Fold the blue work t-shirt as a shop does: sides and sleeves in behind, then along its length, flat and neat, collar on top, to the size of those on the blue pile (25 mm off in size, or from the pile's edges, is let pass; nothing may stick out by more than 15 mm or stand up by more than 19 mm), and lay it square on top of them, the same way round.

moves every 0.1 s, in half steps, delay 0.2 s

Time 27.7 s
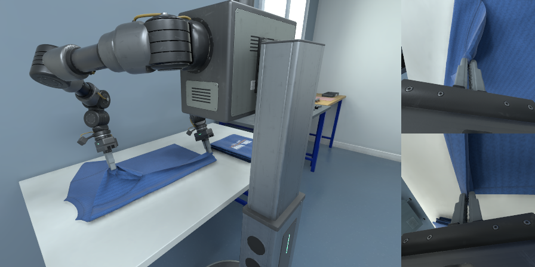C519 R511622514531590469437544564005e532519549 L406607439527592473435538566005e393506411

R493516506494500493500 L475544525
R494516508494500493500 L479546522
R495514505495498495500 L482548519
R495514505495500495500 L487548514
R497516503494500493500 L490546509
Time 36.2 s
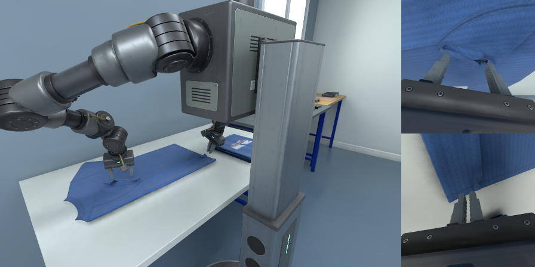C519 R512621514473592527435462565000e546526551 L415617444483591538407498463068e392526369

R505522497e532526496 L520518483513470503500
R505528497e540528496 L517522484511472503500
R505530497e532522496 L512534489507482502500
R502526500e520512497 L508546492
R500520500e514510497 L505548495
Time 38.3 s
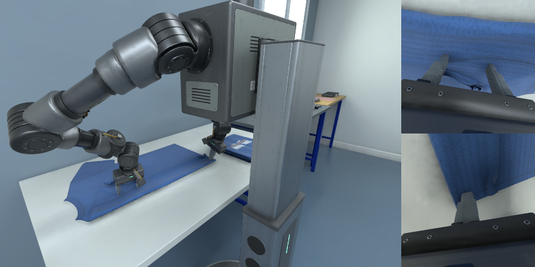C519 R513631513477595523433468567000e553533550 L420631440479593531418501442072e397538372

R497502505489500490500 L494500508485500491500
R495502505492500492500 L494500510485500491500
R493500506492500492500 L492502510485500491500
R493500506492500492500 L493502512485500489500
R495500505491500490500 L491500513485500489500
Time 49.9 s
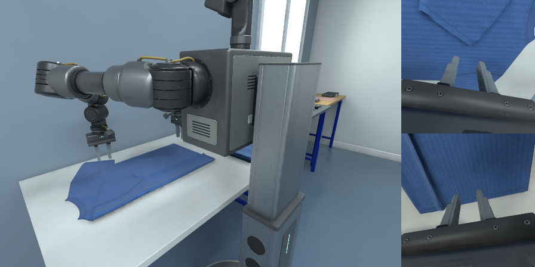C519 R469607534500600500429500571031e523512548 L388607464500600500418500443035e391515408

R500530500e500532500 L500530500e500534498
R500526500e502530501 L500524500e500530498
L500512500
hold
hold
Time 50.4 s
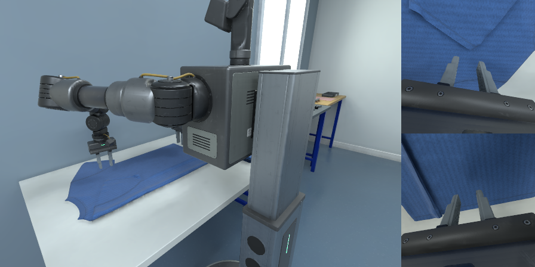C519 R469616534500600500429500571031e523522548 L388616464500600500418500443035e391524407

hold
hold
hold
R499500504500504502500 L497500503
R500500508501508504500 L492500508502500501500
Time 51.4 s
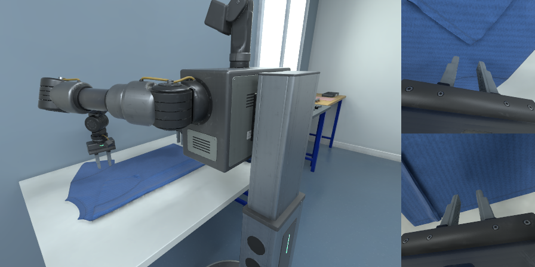C519 R469616537494600500439496579031e528523551 L384616467497600505419500442035e391525407

R489502532500536516500 L461502532516498513500
R488500534500536516500 L461502532517498512500
R490502533500534518500 L461502532517500512500
R489502532500534518500 L461504532517500512500
R487502532500536518500 L463502534516500513500e500510500
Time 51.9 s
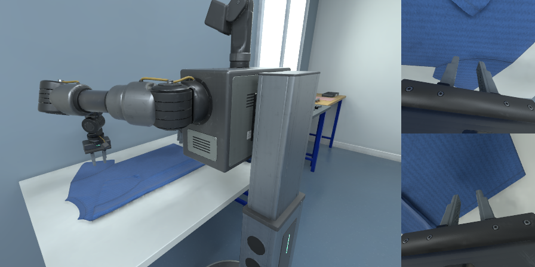C519 R466616546481598504466489594031e536527555 L374617475487597519419500441035e390527406

R487502532500536516500 L465504532515498511500e500508502
R485502531500534516500 L465504533517498510500
R485502532500534518500 L463506532517500512500
R485504531500534518500 L462504530516500513500
R485504531500534516500 L465506532516498513500
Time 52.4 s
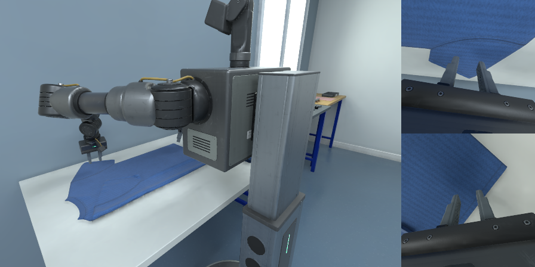C519 R463617554468594512498486599031e542531557 L365618484477592531419500441035e390530406

R483504531500536516500 L467506533517498512500
R481506532500536518500 L467506533517500512500
R481506532502534518500 L466506529517500512500
R481506530502534516500 L467506531516500513500
R483506529500534516500 L468508531515498511500e506520509
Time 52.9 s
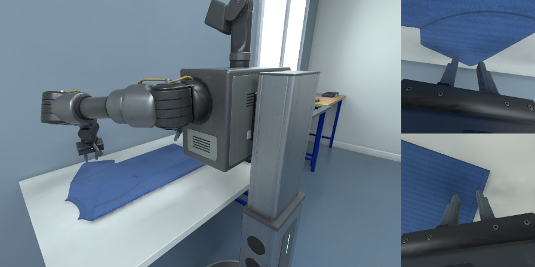C519 R459618562460589523530489595031e544537557 L356619492468584544420500441035e391536406

R480508528500534518500 L469508532517498510500e507522511
R481510530500536518500 L468510531515500511500e509526510
R478510528500536516500 L472518530510500508500e515528525
R480514526500532516500 L472524528505500505500e521530536
R481524521501524512500 L477532524
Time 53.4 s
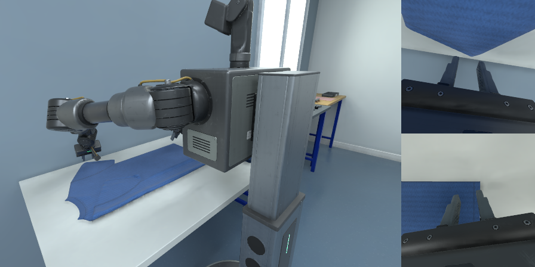C519 R454620569456582537559495581031e542542556 L347622500460575554420501440035e393542410

R486534518502514508500 L481532521
R487538514501506504500 L487526516
R492536508 L492516508
R497520503 L497506503
R500508500
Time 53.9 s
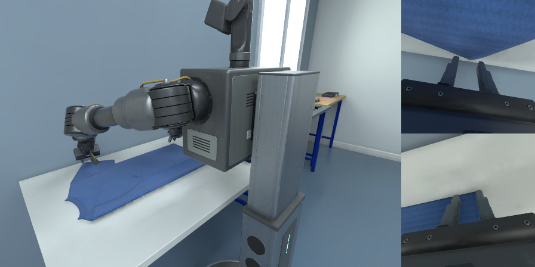C519 R449627574456579543571500571031e538549553 L342629505459573554420500440035e399550419

hold
hold
hold
R498504499 L500504500
R495508497 L500510500
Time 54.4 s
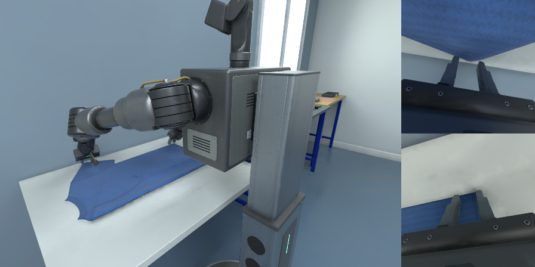C519 R449629574456579543571500571031e538550552 L342629505459573555420500440035e399550419

R495510497 L500512500
R498510499 L500510500
R500508500 L500508500
R502506500500500500497 L500506500500500500497
R502504500500500500509
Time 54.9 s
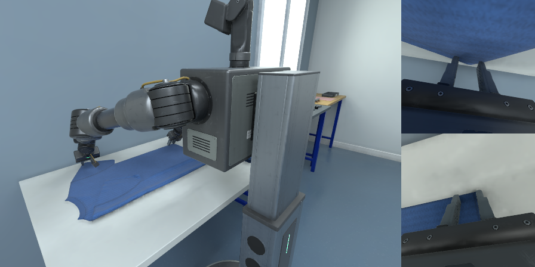C519 R448631574456579543571500571031e537551552 L342631505459573555420500440035e400552420

L500506500
hold
hold
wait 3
R498504499500500498496 L500504500500500498496
R495504497500500498490 L500504500500500498490
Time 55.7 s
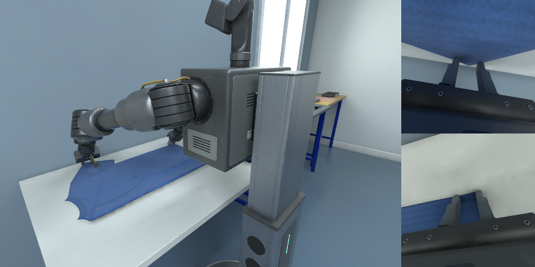C519 R448631574456578544571500571030e537551552 L342632505459573555420500440032e401552420

R495504497500500500490
R497504497500500500492 L500504500500500500492
hold
R497504497498500500494 L500504500500500500496
R495504497
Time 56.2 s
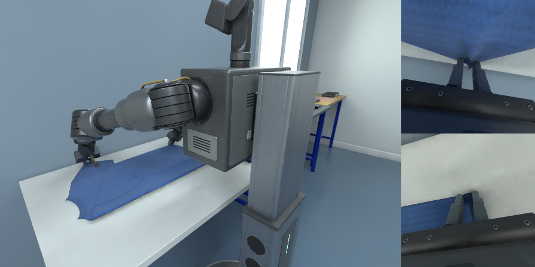C519 R448631573456578544571500571016e536551551 L342631505459573555420501440018e400552420

R495504497500500500497 L498504499498500500496
R497504497500500498500
R497504497500500498497 L498504499500500498497
hold
R497504497
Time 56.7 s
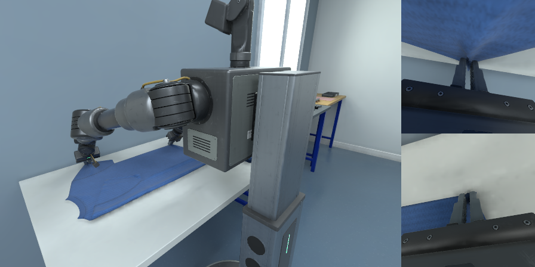C519 R447631573456579544571500571005e535551551 L342631505459573555420501440005e400552420

L500504500
R498504499
R498504499498500500490
hold
hold
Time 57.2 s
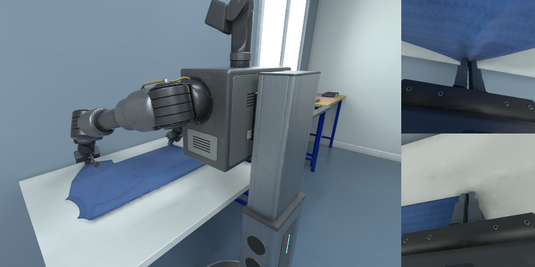C519 R447631572457579544571500571004e535551551 L342631505460573555420501440005e400552420

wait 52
R500500500 L500498498
R500496498 L500490498
R500490498 L500478498498500500495
R501484498 L501468498
R504478499 L505458495500498500500
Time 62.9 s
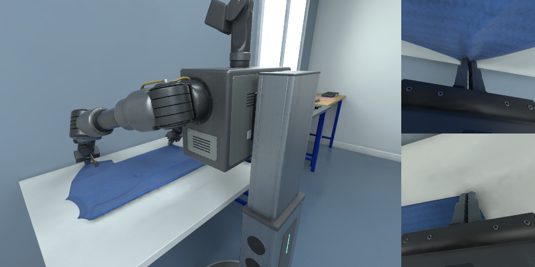C519 R447631572456579543571500571004e535551551 L342630505460573555420501440005e399550419

R505476497 L508450490
R507474494 L513446486e473450467
R508474492e504480507 L516444482e474450463
R510474489 L523446478500500500500e475452459
R512474489 L527448475500498500500e478458454
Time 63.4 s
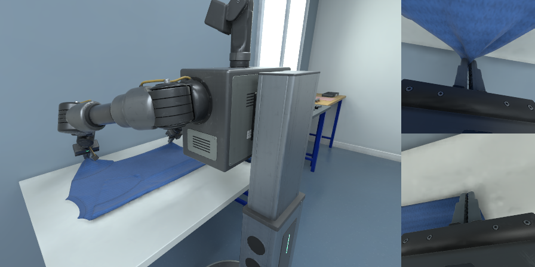C519 R447626571456579543571500571004e536549552 L344620503459573554421501439005e395543413

R515476486 L530450470
R515476486 L533452467
R517478484 L536456464
R518480483 L540458461
R520482481 L543462458
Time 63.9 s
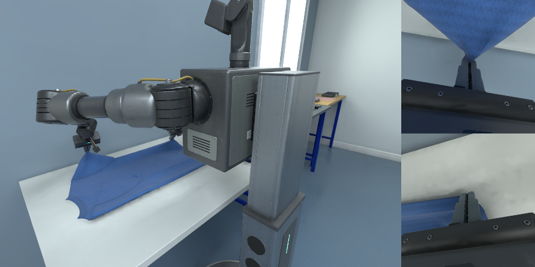C519 R451620568456579543571500571004e539544554 L350607497458573554421500438003e389532402

R522482480 L545466456500498500500e491472455
R523484478 L549470455e492472459
R523486478 L550474452
R523490478 L551480448
R523490478 L551482448
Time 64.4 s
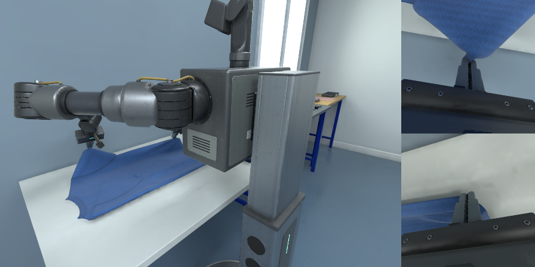C519 R456615563456579543571500571004e543542556 L363597485458573554422501438003e386524387

R525492475 L553488448495498497500
R527494475 L555492447492498494500e499480480
R527498477 L555496447492498492500e500476484
R527500477 L555500447490498492500
R525502475 L555506447490498492500
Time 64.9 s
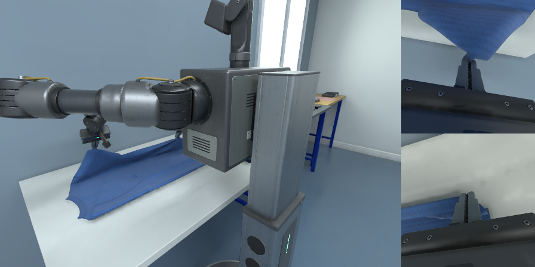C519 R463613557456579544571500571004e545541557 L376593471459575551422501437003e385520379

R523502476 L554512445490498492500
R525506475 L552516446490500492500
R525508477 L549520449490500492500
R523510478 L548524453490498492500e501492504
R522512480 L549528455490498492500
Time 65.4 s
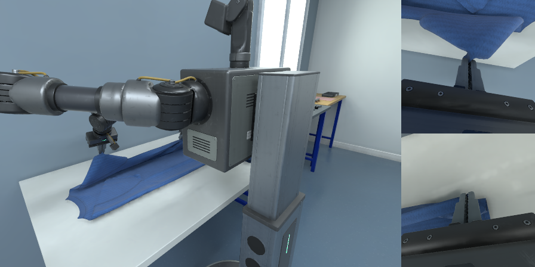C519 R469613550456579543571500571004e547542557 L390595458463581545423500437003e385518376

R520514481 L545532458490498492500
R520516481 L541536459492498492500
R518518481 L538540462492500494500
R517518484 L536542464492500494500
R515520486 L533546467
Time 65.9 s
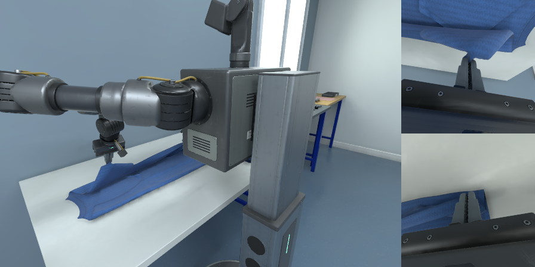C519 R474616546456579543571500571004e547544557 L400602448468586539424500435003e385519377

R514522488 L528548472498498499500
R512524489 L525550475
R510524489e501510498 L522550480
R508524492e503512497 L517552484
R505522495 L511550487
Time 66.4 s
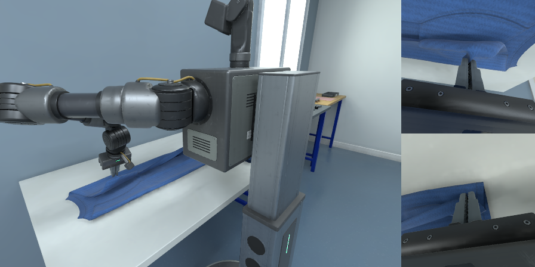C519 R477621542456579543571500571004e548548556 L408613440470589535424500435003e385527379

R503520497 L506544492500498500500
R502516500 L503534497
R502512500 L502524500
R502508500 L501516498
L501508498
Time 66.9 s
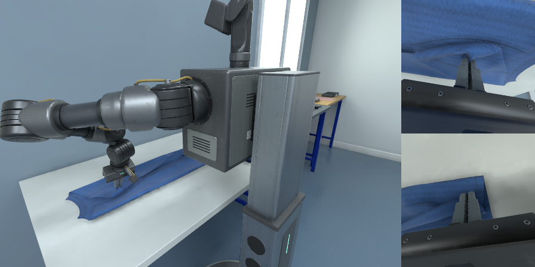C519 R479627541457579544571500571004e549552556 L410626437470589535425500434003e386538377

hold
hold
hold
R498496500 L499492502e497488505
R498490500 L495484503e497482505
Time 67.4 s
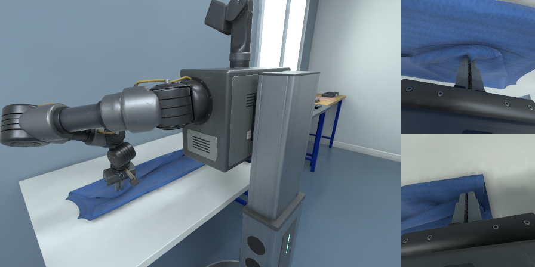C519 R479628541456579543571500571004e550552556 L411627437470589535425500434003e386539377

R497482503 L492470508e496472509
R497476505 L490460511e495462512
R493470506 L485446516e495450514
R494466508 L482440519e499448511
R490462511e483460504 L479438522e500446506
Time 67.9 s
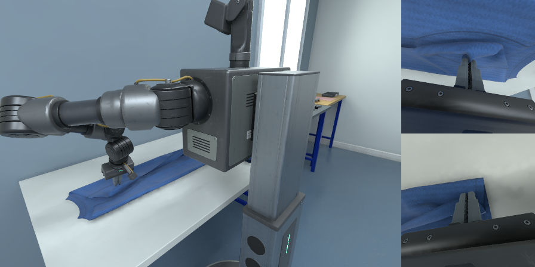C519 R478623542456579543571500571004e548549556 L408619439470588535424500434003e385532378

R488464511e481450505 L477440522e500448502
R487464514e483450504 L475440525502500501500e500452498
R485462514e486450503 L472440528503500503500
R485468516e488450501 L470444530503500503500
R482470519 L467442533503500503500
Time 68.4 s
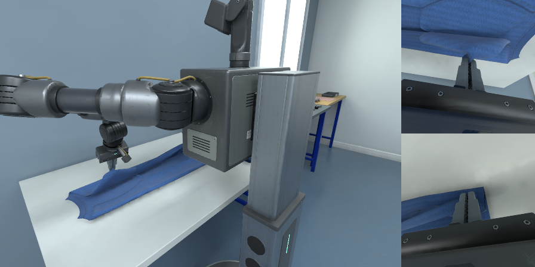C519 R475614545456579544571500571004e545537557 L402604445469588536424501434003e385519379

R479476522 L466444535505498503500
R477482522 L466448535505500505500
R475486525 L462454538506500507500
R474490527 L459460541508500506500
R474494529 L455464544510500508500
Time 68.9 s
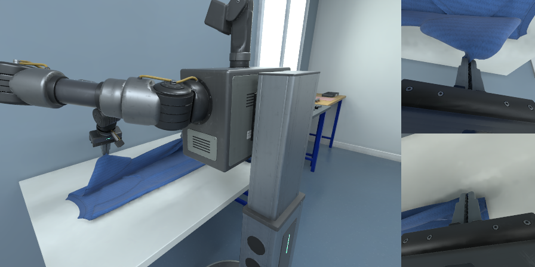C519 R469608550457579543571500571004e544531558 L393590454466585540424500435003e386512378

R472498528e500508500 L452466547513500511500
R473504525e500518498 L452474547514500513500
R475510523e498518499 L452484549513500511500
R477516524e495512497 L454500547510500508500
R479522522e493512496 L455516544507500504500
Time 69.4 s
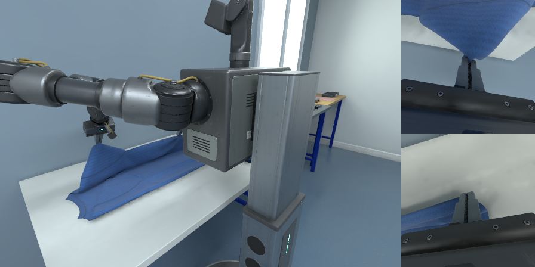C519 R463608556457579543571500571004e544533557 L383584465460579547424500435003e386512378

R482524519e495514497 L462526538
R485522516e497518497 L468530531503498503500
R490518511 L479526522
R494514508 L487520514
L497510503
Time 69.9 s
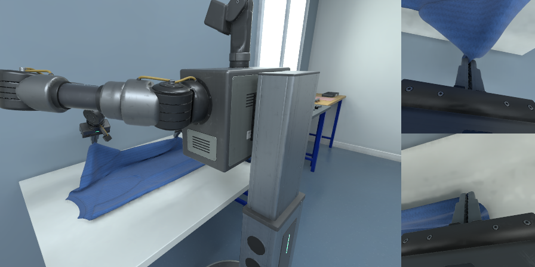C519 R458614562457579543571500571004e542537556 L373589475456575550425500434003e386518383

R501502498502500501500 L506506492
R506500492 L516504482e500496490
R510502489503500503500 L523504476e500498484
R512502489503500503500 L530506470e500500482
R514504488503500505500 L535512467e500504482
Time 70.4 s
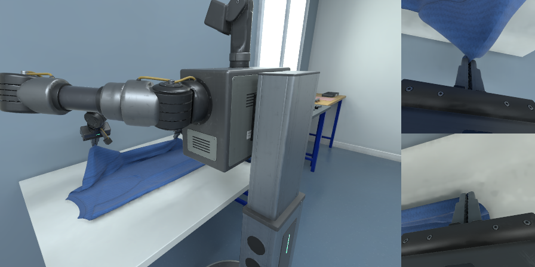C519 R458615561456578544571500571004e542538556 L374591474456575550425500434003e386519383

R514504488503500505500 L535514467500500500500e501500481
R514504488505500503500 L533516467
R511506487505500503500 L533520467498500499500
R512506489503500503500 L531524468497500497500
R512508489503500503500 L531530468495500497500
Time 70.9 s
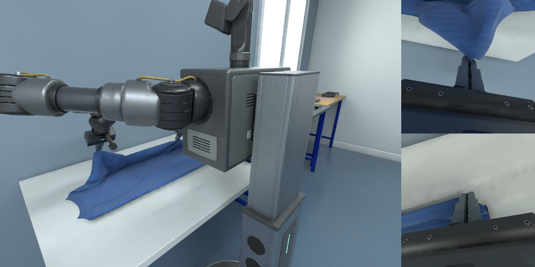C519 R462616558453574547571500571004e545540557 L383594465457575550425500434003e385520378

R512508489503500503500 L532532469495500497500
R511510487503500503500 L532534471495500497500
R512510489503500505500 L528536472497500497500
R512510491505500505500 L524538473497500497500
R512512489 L525538475497500497500
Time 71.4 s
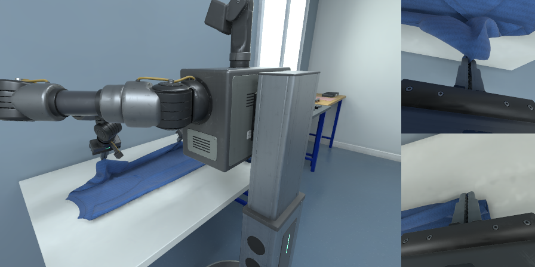C519 R464618555451572549571500571004e547542557 L390602458458577548425500434003e385523377

R510512489503500503500 L523538478497500497500
R508512492 L521540478e501522496
R508512492502500501500 L518542481498500499500
R508514492502500501500 L518544481498500499500
R508516492 L517548484
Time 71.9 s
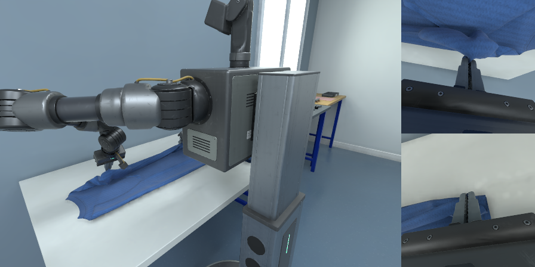C519 R467622553449569551571500571004e549546557 L396613451460580546425500434003e385531375

R509516494503500503500 L515548484498500499500
R507514494 L511542487
R505512495 L510536489
R503508495 L508526492500500498500
R501506498 L505518495
